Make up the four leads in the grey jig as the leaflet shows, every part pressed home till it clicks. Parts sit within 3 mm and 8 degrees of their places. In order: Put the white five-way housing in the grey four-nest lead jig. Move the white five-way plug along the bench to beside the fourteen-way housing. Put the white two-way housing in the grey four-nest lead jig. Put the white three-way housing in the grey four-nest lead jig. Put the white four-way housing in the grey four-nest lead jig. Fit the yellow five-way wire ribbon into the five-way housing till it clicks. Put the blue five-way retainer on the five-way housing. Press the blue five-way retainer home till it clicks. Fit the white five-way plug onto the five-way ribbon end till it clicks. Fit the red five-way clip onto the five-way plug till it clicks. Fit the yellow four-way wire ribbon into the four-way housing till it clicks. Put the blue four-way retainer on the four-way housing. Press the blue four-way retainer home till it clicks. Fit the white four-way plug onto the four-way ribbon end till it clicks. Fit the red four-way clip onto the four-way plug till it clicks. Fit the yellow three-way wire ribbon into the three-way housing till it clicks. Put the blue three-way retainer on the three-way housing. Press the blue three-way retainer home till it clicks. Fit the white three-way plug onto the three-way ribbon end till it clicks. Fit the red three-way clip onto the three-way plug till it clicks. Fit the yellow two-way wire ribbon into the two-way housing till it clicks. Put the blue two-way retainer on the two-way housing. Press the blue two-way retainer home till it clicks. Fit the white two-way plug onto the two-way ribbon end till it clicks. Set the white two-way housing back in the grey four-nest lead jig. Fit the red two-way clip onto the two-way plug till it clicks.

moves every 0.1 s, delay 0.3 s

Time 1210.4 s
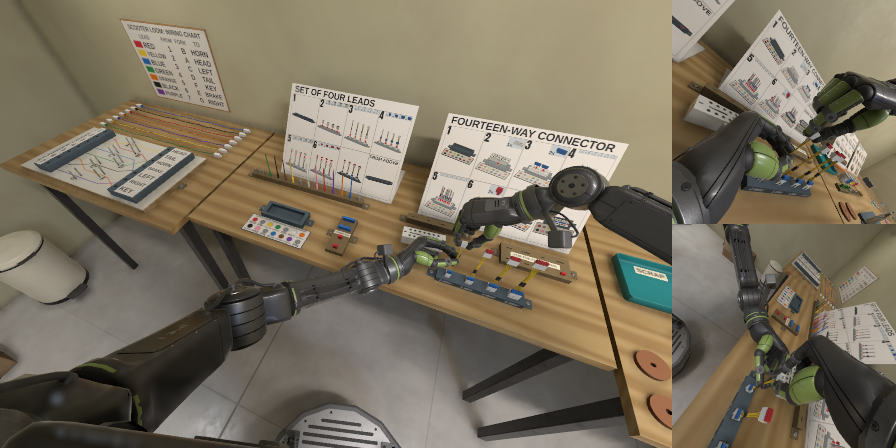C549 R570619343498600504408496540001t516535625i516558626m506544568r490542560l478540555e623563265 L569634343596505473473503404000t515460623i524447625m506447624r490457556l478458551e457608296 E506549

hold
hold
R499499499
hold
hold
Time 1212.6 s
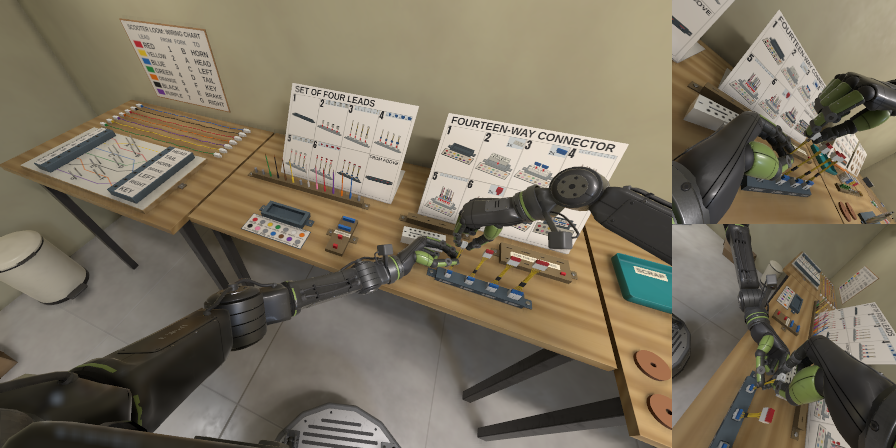C549 R570619342498600504408496540000t516536624i516557625m506544564r490543557l478542552e623563264 L569634343596505473473503404000t515460623i524447625m506447624r490457556l478458551e457608296 E506549

hold
hold
hold
hold
R499498500497500501500t501512496i502488496l501500500
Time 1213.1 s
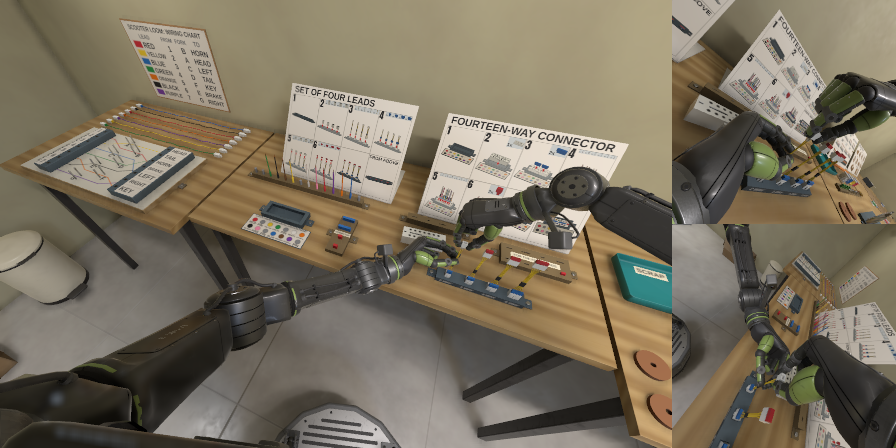C549 R570619342498600504408496540001t516536624i516557625m506545563r490543556l478542551e623563264 L569634343596505473473503404000t515460623i524447625m506447624r490457556l478458551e457608296 E506549

R500498501493500503500t501513496i502487496
R500499501492500504500
R499499501492500504500i502487495
hold
hold
R500499498
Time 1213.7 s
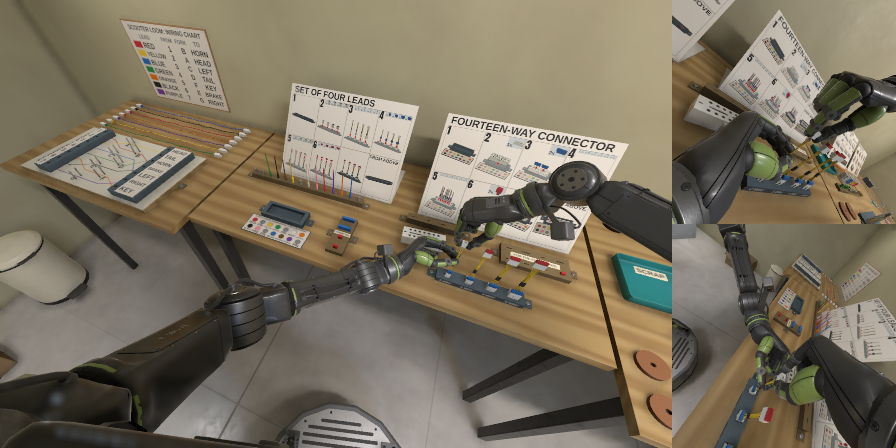C549 R570619343494600496409496540000t515536624i516557626m506545562r490543556l478542551e622564267 L569634343596505473473503404000t515460623i524447625m506447624r490457556l478458551e457608296 E506549

R500501498
hold
R498500499
R498500498
hold
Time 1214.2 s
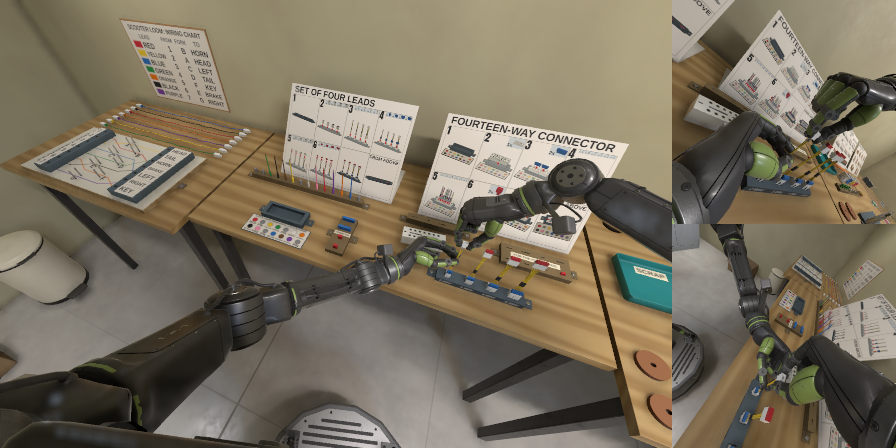C549 R571619342492599492409496540000t515536625i516557625m506545562r490543556l478542551e621564268 L569634343596505473473503404000t515460623i524447625m506447624r490457556l478458551e457608296 E506549

hold
hold
hold
hold
hold
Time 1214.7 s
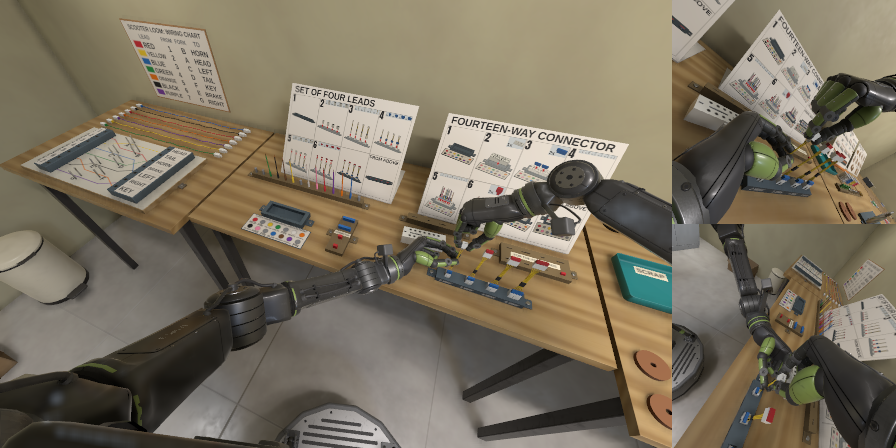C549 R570620342492599492409496541000t515536625i516557625m506545562r490543556l478542551e621565268 L569634343596505473473503404000t515460623i524447625m506447624r490457556l478458551e457608296 E506549

R499500499t502515495
R499501499501500499500i502487495
hold
hold
hold
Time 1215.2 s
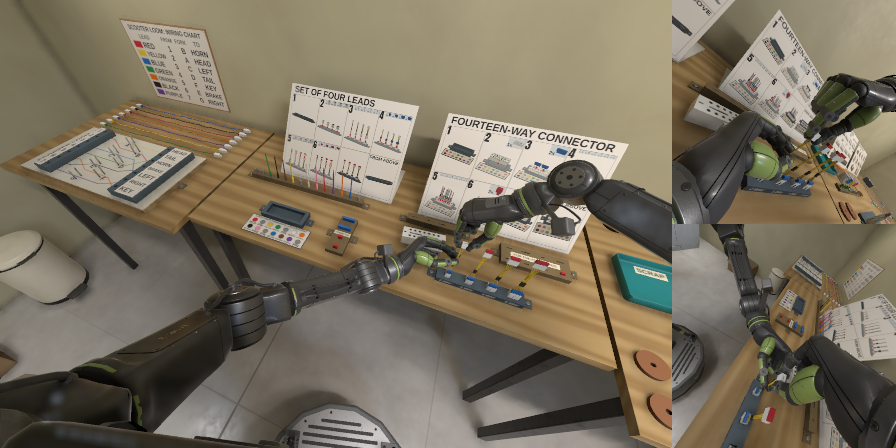C549 R570620342492599492409496541000t515536625i516557625m506545562r490543556l478542551e621565268 L569634343596505473473503404000t515460623i524447625m506447624r490457556l478458551e457608296 E506549

Lt502493498i499503500m500504498
hold
hold
hold
R498501498506500498500t502517494i502486495e504496494
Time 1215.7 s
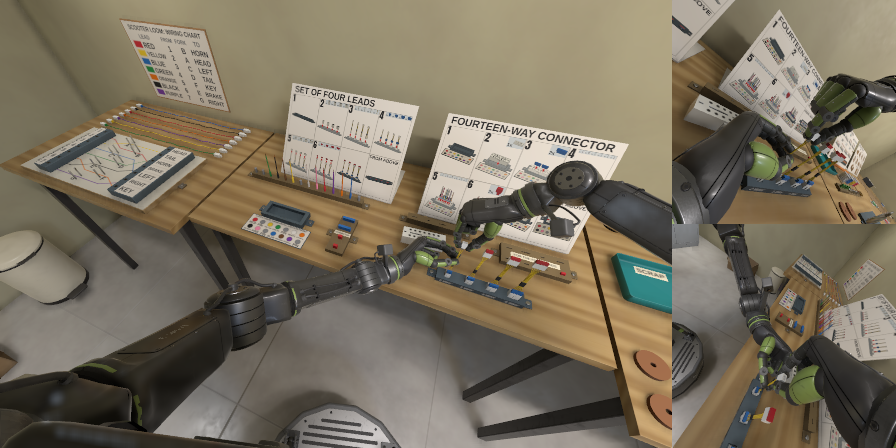C549 R570620342493599493409496541000t515536624i516557625m506545562r490543556l478542551e621565268 L569634343596505473473503404000t515460623i524447625m506447624r490457556l478458551e457608296 E506549

R498500497510500496500
R498500496508500497500 L499498499
Ri503485494
R499500499
hold
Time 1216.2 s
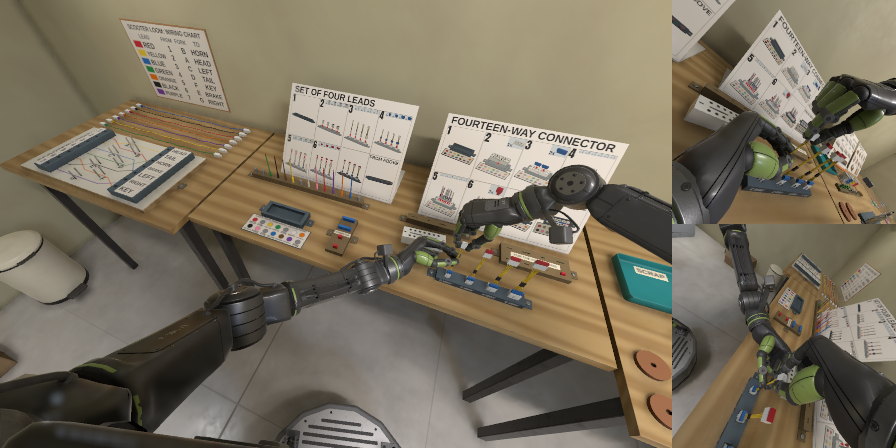C549 R570620342496600500409496540000t515536624i516557625m506545562r490543556l478542551e623563265 L569634343596505473473503404000t516460624i523447626m507447624r490457556l478458551e457608296 E506549

hold
hold
hold
hold
hold
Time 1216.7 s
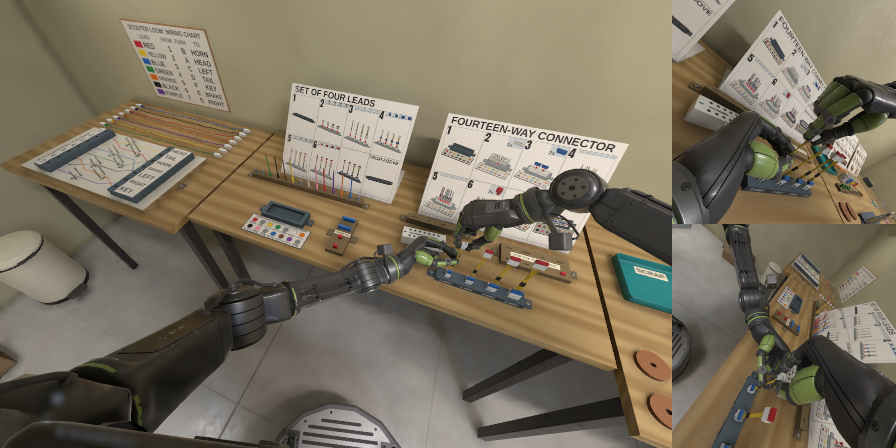C549 R570620342496600503409495540000t515536624i517557625m506545562r490543556l478542551e623563264 L569634343596505473473503404000t516460624i523447626m507448624r490457556l478458551e457608296 E506549

R499502499499501500500t503517494i502484494
R499503499498501500500
hold
hold
hold
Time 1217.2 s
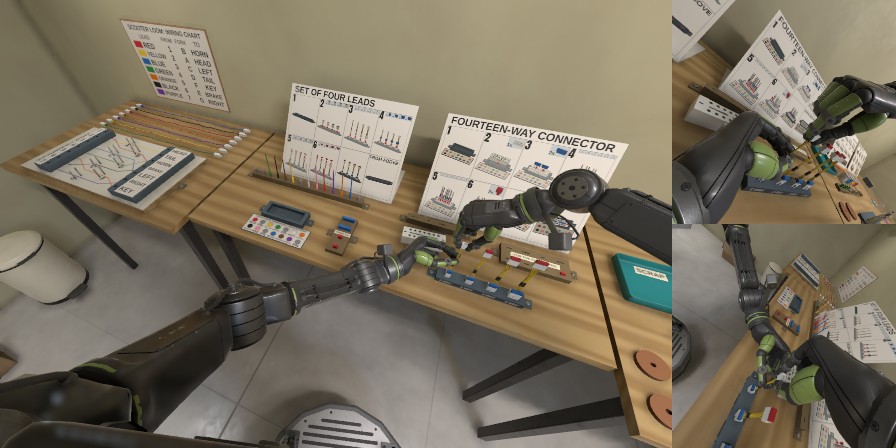C549 R570620342496600503409495541000t515536624i517557625m506545562r490543556l478542551e623563264 L569634343596505473473503404000t516460624i523447626m507447624r490457556l478458551e457608296 E506549

hold
hold
R498504498500500501500t505525489i504476489m500500501
R499506498501500501500t505529487i504473487
R500507498501500502500i505472486
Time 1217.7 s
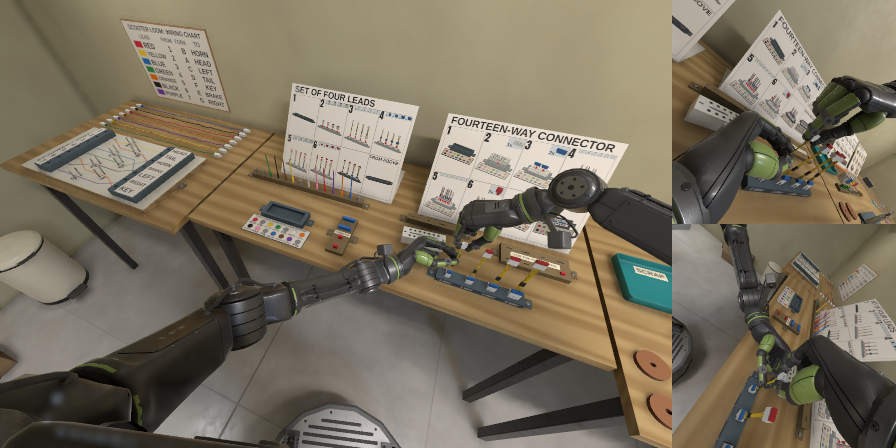C549 R570620342496600502409496541000t515537624i517557626m506545562r490543556l478542551e623563265 L569634343596505473473503404000t516460624i523447626m507448624r490457556l478458551e457608296 E506549

R500507497501500502500
R499505498m500500499
R499505498
hold
hold
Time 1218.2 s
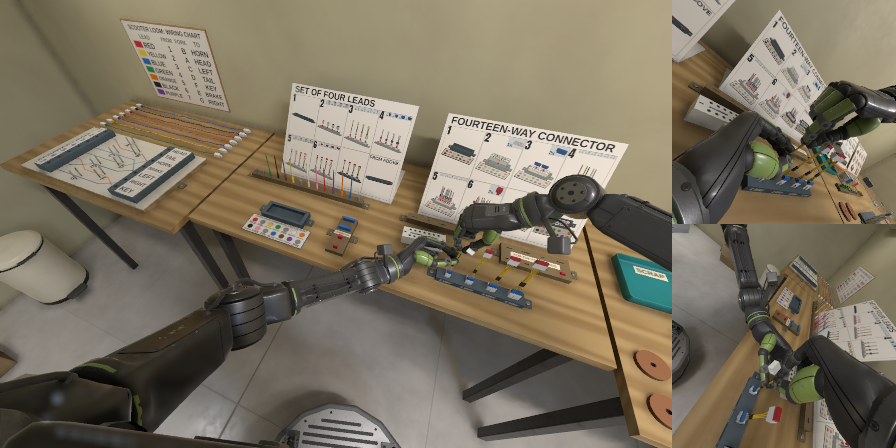C549 R571622342493600504409492541000t517540623i517554625m506545563r490543556l478542551e623565264 L569634343596505473473503404000t516460624i523447626m507448624r490457556l478458551e457608296 E506549

R498497500500500499500t501523489i504477488 Lt500493498i499504498
R498492500500500498500
R498491500t498500502i499501502m500498512r500497510l501497509
R498492500499500499500i499500502
R499494500t499500500i500498500
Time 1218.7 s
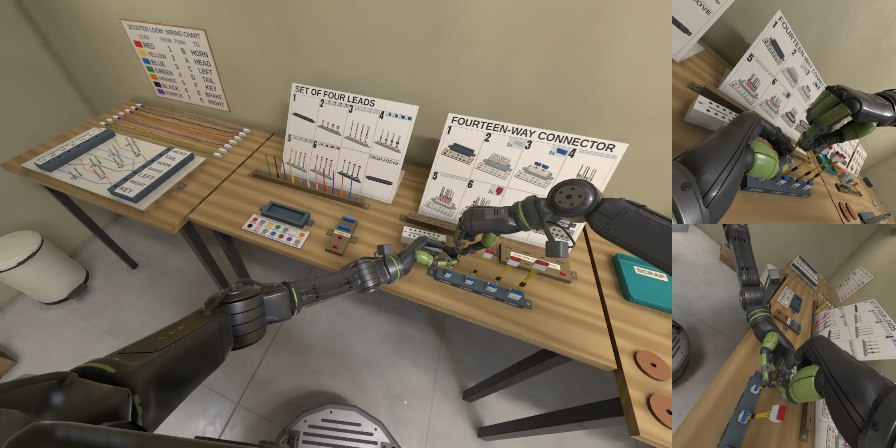C549 R570624342494600503409493541000t517543623i517551624m507545562r490543556l478542551e623565264 L569634343596505473473503404000t516460624i523447626m507448624r490457556l478458551e457608296 E506549

Rt501515495i503485494m500501501r500501500l500501500
R499498499m500500497r500500497l501500497
Rt500503499i500501500r500500497l501500497
Rt500502499m500500497r500500498l500500498
Rt500506498i500495498m500500499r500501499
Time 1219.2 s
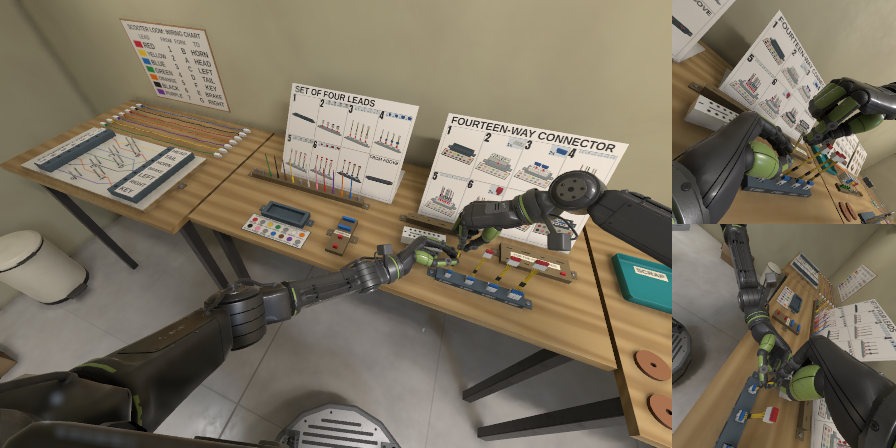C549 R570621342495600502409495541000t515540625i517550625m507543574r490540566l479539559e623564264 L569634343596505473473503404000t516460624i523447625m507448624r490457556l478458551e457608296 E506549

Rt500506498m500500499r500501499l500501499
Rm500500499r500501499
hold
Ri501495498m500500499r500500499l500500499
Lt499493498i500503499m499503499
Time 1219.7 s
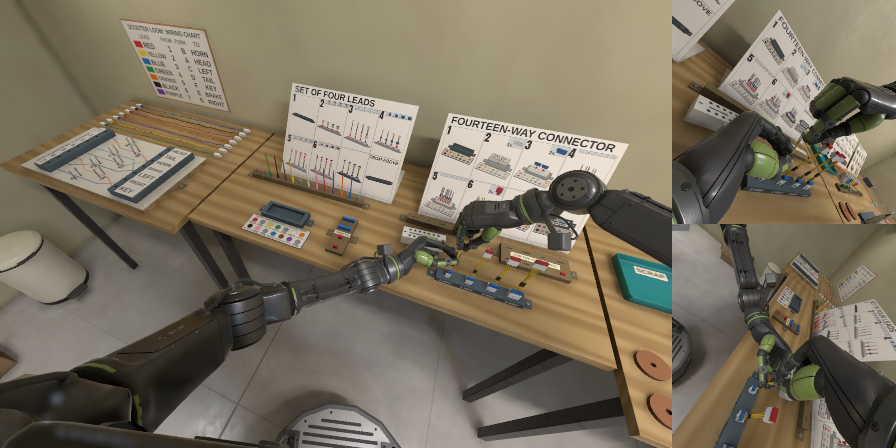C549 R570621342495600502409495541000t515541624i517552626m507543570r490541562l479539556e623564264 L569634343596505473473503404000t516460624i523447625m507448624r490457556l478458551e457608296 E506549

Rm500500499
R499497499t500503499i500496499
R498491498t500497500i499503501m500500502r500500502l500500502
R498484497t500488500i499511501m500500505r500500503l500500503
R498478497t500485500i499515500m500500506r500501503
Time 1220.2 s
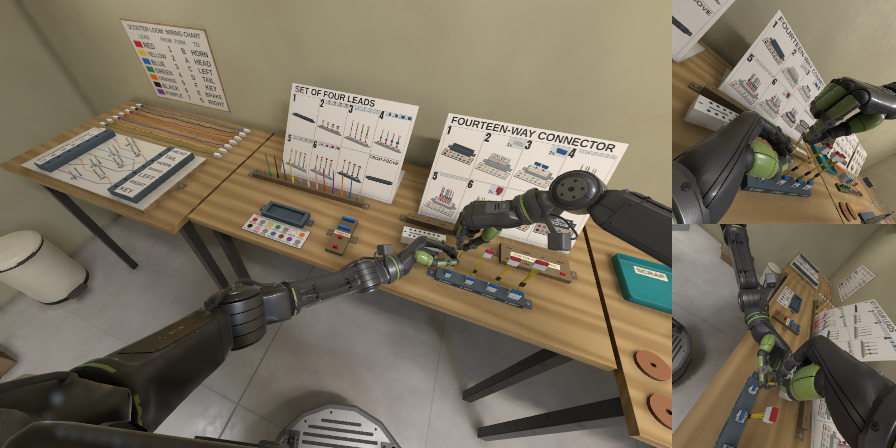C549 R570621342495600502409495541000t515542624i517553625m507543569r490541561l479540555e623564264 L569634343596505473473503404000t515460624i524447625m506447625r490457556l478458551e457608296 E506549

R502474497i499512499r500500502l500500502
R512473497r500500502
R521474495i499502500
R525473495r500499501
R524474495t501500500r500499501l501499501
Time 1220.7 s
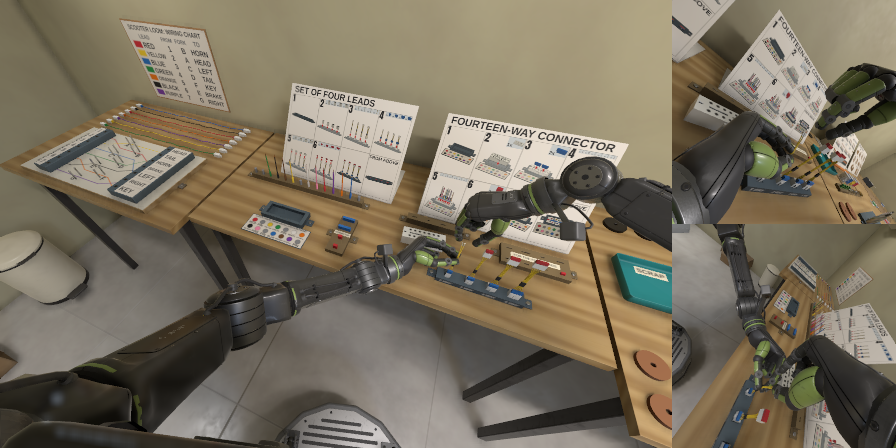C549 R571611341495600502409495541013t514527624i516567626m507543574r490541564l478540558e625560262 L569634343596505473473503404000t515460624i524447625m506447625r490457556l478458551e457608296 E506549

R521477496
R514483496t500501500
R506491498t500501500
hold
hold
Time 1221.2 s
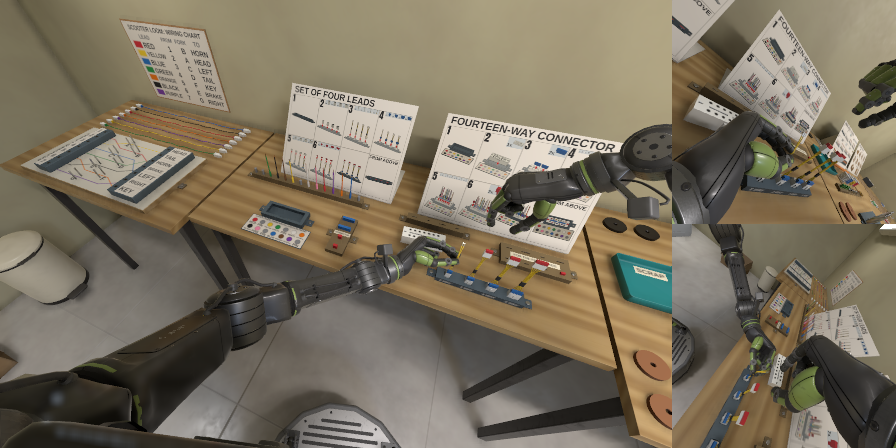C549 R584598339495600502409495542015t515526624i515568626m507543575r490540566l479539560e627556258 L569634343596505473473503404000t515460624i524447625m506447625r490457556l478458551e457608296 E506549

hold
hold
E488502
E464507
E432514
E400521
